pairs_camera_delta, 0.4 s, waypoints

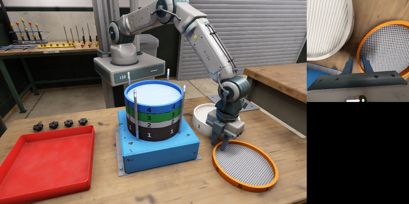R 239 156 605, -1 87 49, 63 39 -67, 29. Base. Camera 461, 1 -87 -50

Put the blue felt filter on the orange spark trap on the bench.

position x=-1 y=-9 z=-5 rotation rx=-0.1 ry=+0.0 rz=-0.1 grip=+1 | base forward=+0 left=+0 turn_left=+0.0
